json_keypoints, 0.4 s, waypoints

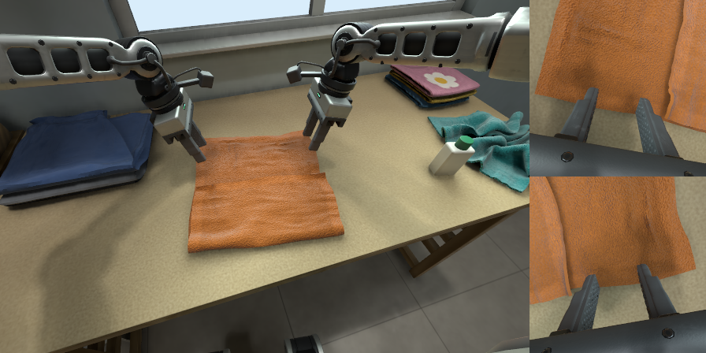R 529 -179 61, -4 23 -97, 100 0 -4, 43. L 529 78 60, -4 -29 -96, -100 0 4, 43. Base. Head -8 50. Camera 116 -11 437, 64 -9 -77, -14 -99 0
{"right": {"points": [533.4, -206.3, 177.8, 497.3, -178.9, 62.3, 560.2, -178.7, 59.8]}, "left": {"points": [533.8, 112.8, 175.1, 497.3, 78.1, 61.7, 560.2, 77.8, 59.0]}, "base": [0.0, 0.0, 0.000], "head": [-0.140, 0.873]}

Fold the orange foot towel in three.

{"right": {"points": [613.4, -194.5, 182.2, 584.4, -177.2, 62.8, 647.3, -176.8, 64.2]}, "left": {"points": [617.9, 125.7, 176.8, 588.5, 80.7, 65.0, 651.4, 80.7, 66.2]}, "head": [-0.140, 0.872]}
